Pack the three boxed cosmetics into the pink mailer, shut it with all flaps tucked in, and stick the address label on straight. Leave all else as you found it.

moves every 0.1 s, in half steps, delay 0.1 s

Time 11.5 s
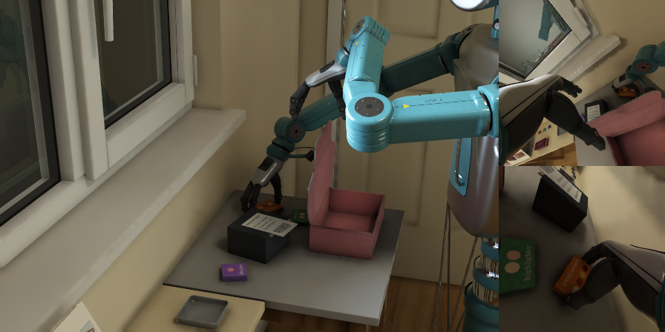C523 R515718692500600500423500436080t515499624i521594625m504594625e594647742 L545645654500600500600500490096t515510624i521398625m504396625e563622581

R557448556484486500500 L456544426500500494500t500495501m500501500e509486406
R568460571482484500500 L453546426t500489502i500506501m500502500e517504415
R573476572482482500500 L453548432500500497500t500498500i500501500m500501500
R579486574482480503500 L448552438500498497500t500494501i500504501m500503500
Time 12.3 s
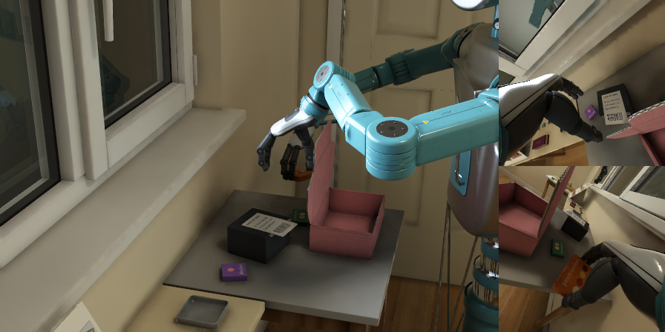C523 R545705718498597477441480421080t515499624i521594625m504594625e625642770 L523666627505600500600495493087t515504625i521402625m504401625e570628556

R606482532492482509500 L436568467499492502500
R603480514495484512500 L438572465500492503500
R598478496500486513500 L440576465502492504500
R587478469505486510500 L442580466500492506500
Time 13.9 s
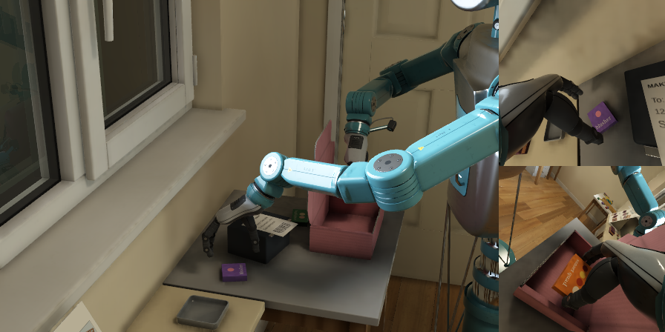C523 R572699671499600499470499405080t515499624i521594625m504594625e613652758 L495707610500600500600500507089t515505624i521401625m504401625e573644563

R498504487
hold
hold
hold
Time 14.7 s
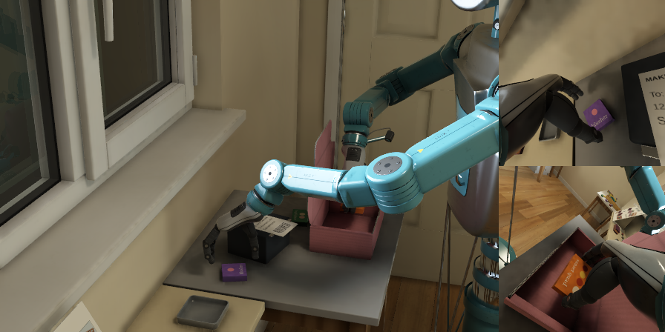C523 R571708668500600501471501404080t515499624i521594625m504594625e611656753 L495714610501600500600499507080t515501625i521406625m504405625e574647565

R501554498 L501548498t500496500i500506500m500505500e503514518
R500552500 L501534498t500496500i500506500m500505500
R500544500 L500518500t500496500i500505500m500505500
R500536500 L500508500t500496500i500506500m500505500
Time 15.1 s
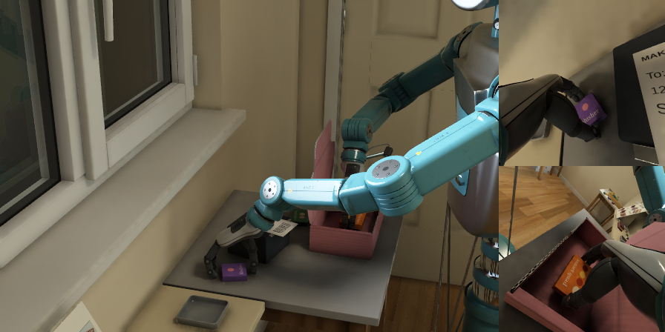C523 R571718668500600501471501404080t515499624i521594625m504594625e613660751 L495721610500600500600500507069t515496625i521413625m504411625e574650568

R500520500 Lt500496500i500506500m500505500
Lt500496500i500505500m500505500
Lt500496500i500505500m500505500
Lt500496500i500505500m500505500
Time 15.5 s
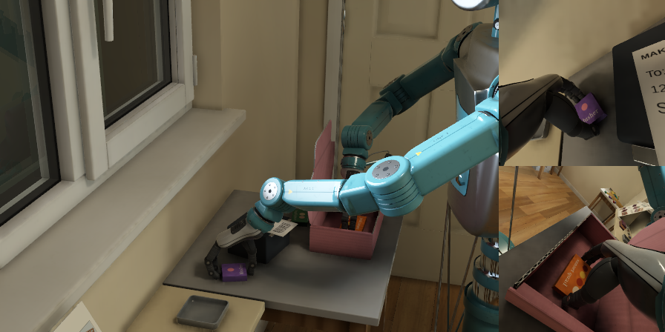C523 R571721668500600501471500404080t515499624i521594625m504594625e613661751 L495721610500600500600500507060t515492625i521419625m504415625e574650569

Lt500496500i500505500m500505500
Lt500496500i500501500m500505500
Lt500501500i500499500m500505500
Lt500501500m500505500
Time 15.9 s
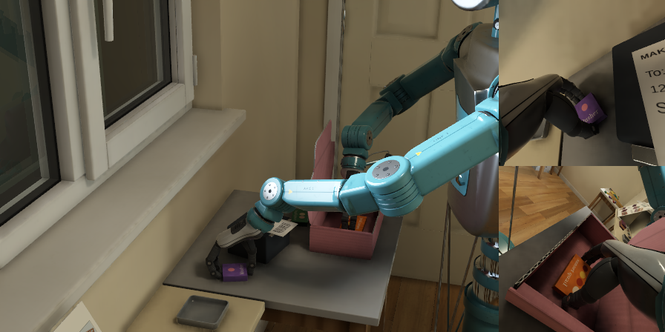C523 R571721668500600500471500404080t515499624i521594625m504594625e614661751 L495721610500600500600500507054t515491625i521422625m504421625e574650569

Lm500504500
Lm500501500
Lt500493500i500503500
Lt500487499i500507499m500502499
Lt501482498i500511498m500504499
Rt500514501i499490501m501495500 L501500498t501485499m500506499
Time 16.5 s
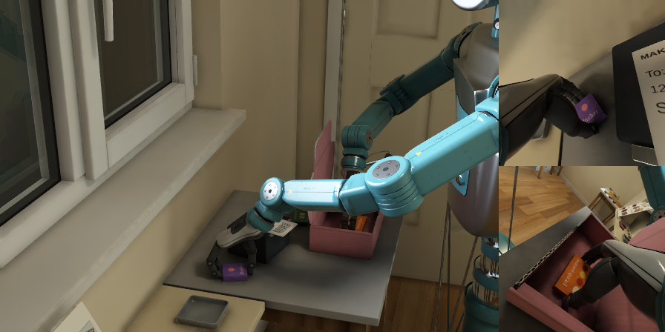C523 R571721668500600500471500404080t515499624i521594625m504594625e614661751 L495721610500600500600500507052t515489624i521422625m504422625e574650569

Rt500505500i500496500m500498500 L504478498t501484498i500512498m500508499
R500498500t500499500i500501500m500501500 L511452496501502498500
Rt500499500 L532434490507504495500m500507499
R498496499t500499500i500502500m500502500 L555436484511508491500
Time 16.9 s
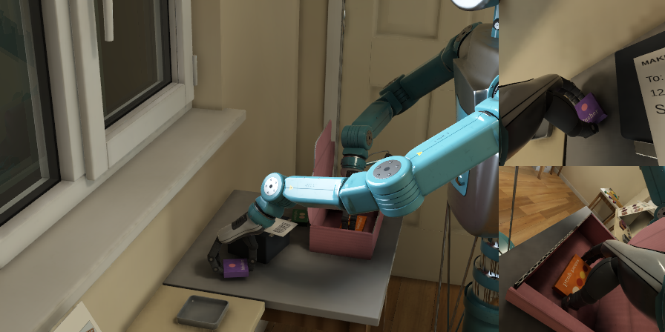C523 R571721668500600501471501404082t515498624i521594625m504595625e614661751 L496717610500600501600500506051t515489624i521424625m504423625e574648565

R498480499t500498500i500502500m500503500 L572448480515510489500e527474413
R500460500t500496500i500505500m500505500 L581462479516510490500
R499444502t500491499i500509499m500510500 L591474483515510492500
R497432500t500493499 L598480489512510492500
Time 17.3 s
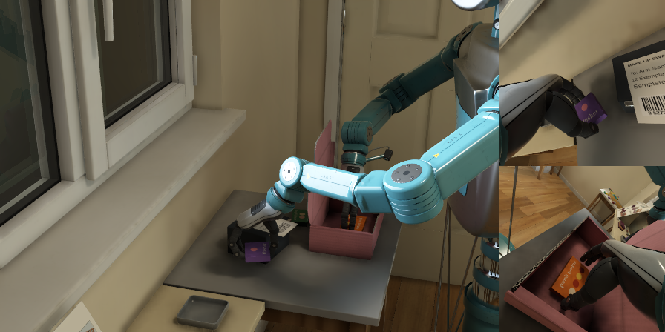C523 R571715668500600501471500404091t515493624i521600625m504599625e612658752 L512705606507599511600493499051t515489624i521424625m504423625e583643543

R496424499i500504499 L602482500510510495500
R496418499499500502500 L604486510506508500500
R494412498 L604488520502506504500e533498465
R493406496499498502500 L603490527499506507500e524504478
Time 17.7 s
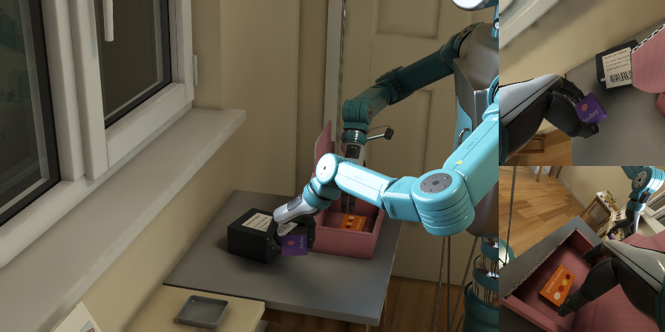C523 R570701668499600500471500404096t515487623i521605624m504606625e610654754 L531702606509598516599492493051t515489624i521424625m504423625e590643535

R490400497500498503500 L598492536497506510500e515514494
R487396497 L594494543494506510500
R483396496500500503500 L585492554492508509500
R480396493499498504500e463448495 L573494562492510506500
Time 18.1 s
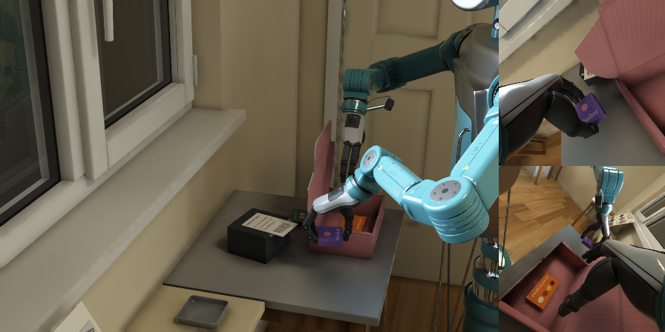C523 R568677667497600500471499404096t515487623i521606624m504606625e602643754 L554699615501599512599500488051t515489624i521424625m504423625e593647535

R474398496497498503500 L552494575490512505500
R466400503497500503500 L533496585490514502500
R453414510497500500500 L513498590490516499500e451526595
R442430516497498497500 L502502588488516498500e454514595
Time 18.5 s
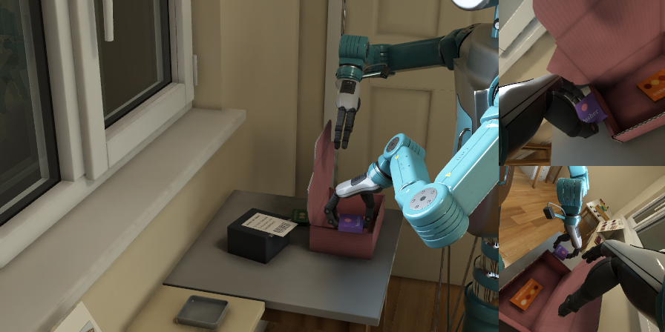C523 R561655666494600498472497404096t515487623i521606624m504606625e595633752 L564698631499600506598502479051t515489624i521424625m504423625e585655551

R431462526498498493500 L496510573491514498500e468508578
R423492535498500490500 L497516553494510498500
R429530537498498490500 L498512527
R442558532499496492500
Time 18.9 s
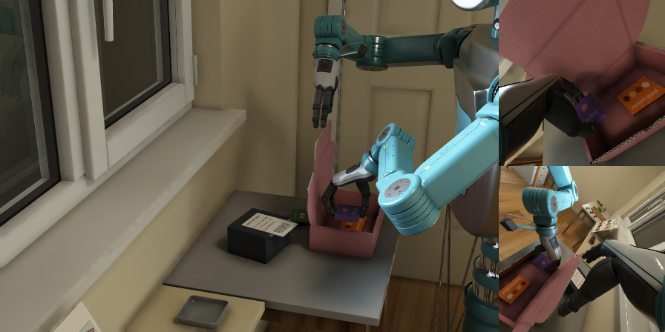C523 R547649672500600496473497404096t515487623i521606624m504606625e591631748 L563701644501600500596499471051t515489624i521424625m504423625e580657564

R458582525501494490500
R472594518501492493500
R483602514501492493500
R490606512502492494500
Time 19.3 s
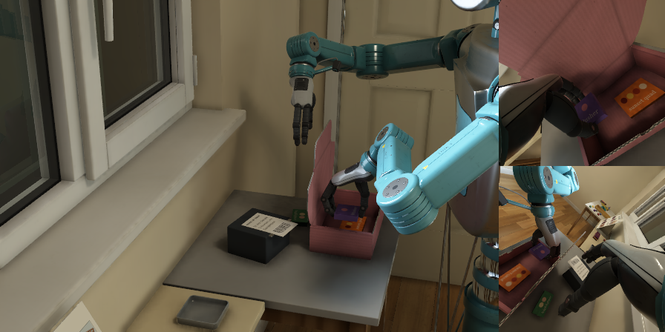C523 R539667677507600496478498402096t515487623i521606624m504606625e592638745 L563701644501600500596499471051t515489624i521424625m504423625e580657564

R495608509502492494500
R496608507501490496500
R498606506501490496500e502532479
R498600506501492496500
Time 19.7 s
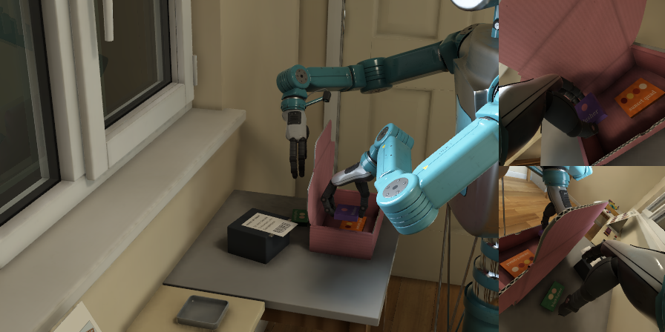C523 R538690679512599498485500401096t515487623i521606624m504606625e593647741 L563701644501600500596499471051t515489624i521424625m504423625e580657564

R499580504500496497500
R500558503500498497500
R499532502
R499514502
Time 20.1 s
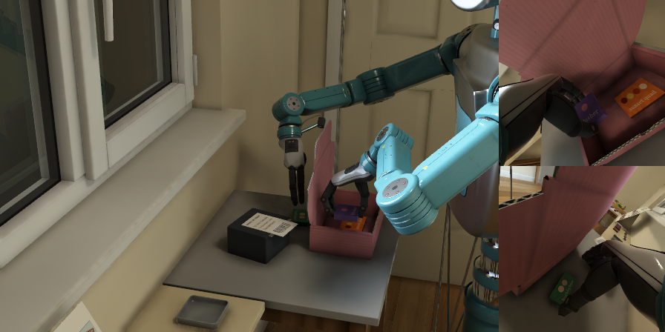C523 R538705680515599498488500401096t515487623i521606624m504606625e593651736 L563701644501600500596499471051t515489624i521424625m504423625e580657564

R500504500
hold
hold
R499520502t500505501i500491501m500495500 L502520501
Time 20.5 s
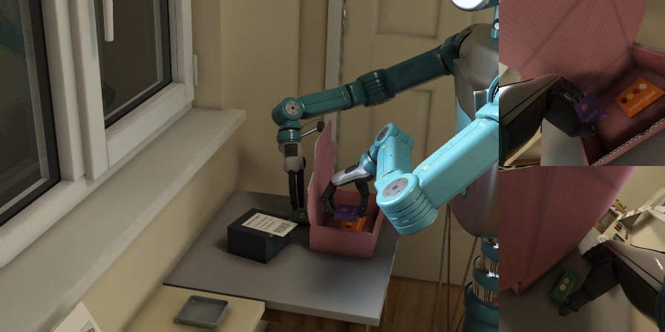C523 R538706680515599498488500401096t515487623i521606624m504606625e593651736 L563701644501600500596499471051t515489624i521424625m504423625e580657564

R497542503 L502540501
R499554502t500508501i500493501m500495500 L500552500
R499554502t500507501i500494500m500495500 L500554500
R500548500t500506500m500495500 L500554500e513514500
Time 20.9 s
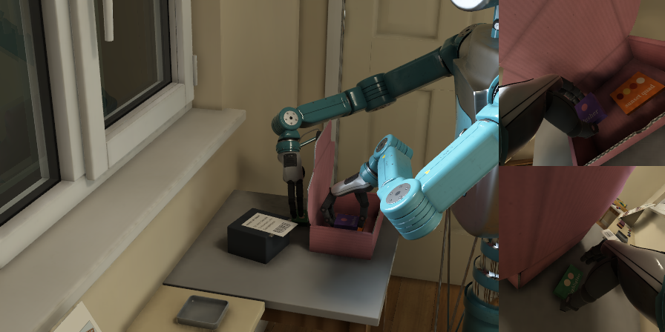C523 R537716680515599498488500401086t515496624i521595625m504600625e593655733 L563710645501600500596499471051t515489624i521424625m504423625e583661564

R499536502t500505500i500495500m500495500 L502554501e512512502
R500520500t500504500i500495500m500495500 L500544500
Rt500505500i500494500m500495500 L501534498
Rt500505500i500495500m500495500 L500518500
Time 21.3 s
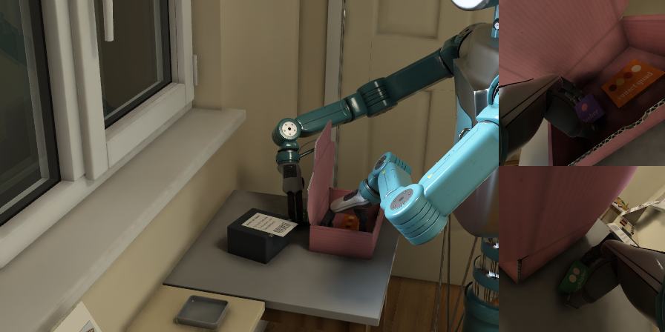C523 R537721680515599498488500401075t515501624i521589625m504595625e593656730 L563720645501600500596499471051t515489624i521424625m504423625e585663564

Rt499500500i500501500m500495500
Rt500499500m500495500
Rm500495500 L500502500
Ri500499500m500495500
